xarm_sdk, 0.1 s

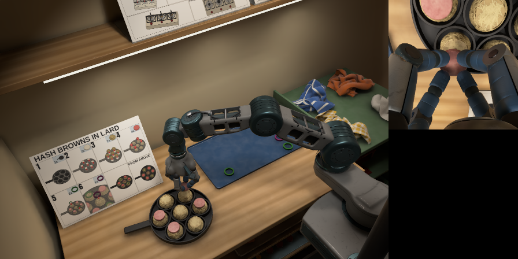R 496 447 98, 0 0 -100, 71 71 0, 22, tips 0 -20 158, 20 0 158, 0 21 157, -20 0 158. Base. Camera -227 685 1024, 69 -30 -66, -47 -88 -9
arm.set_servo_cartesian([495.8, 447.0, 98.1, -179.9, -0.1, 135.1])
arm.set_gripper_position(114)
arm.move_thumb(0.0, -19.9, 157.8)
arm.move_index(19.7, 0.0, 158.2)
arm.move_middle(0.0, 20.6, 157.5)
arm.move_ring(-20.1, 0.0, 157.7)
base.move(0.0, 0.0, 0.0)

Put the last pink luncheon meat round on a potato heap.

arm.set_servo_cartesian([495.9, 447.1, 94.4, -180.0, -0.1, 135.2])
arm.set_gripper_position(36)
arm.move_thumb(0.0, -13.8, 155.8)
arm.move_index(9.8, 0.0, 154.0)
arm.move_middle(0.0, 12.5, 154.0)
arm.move_ring(-11.7, 0.0, 154.2)
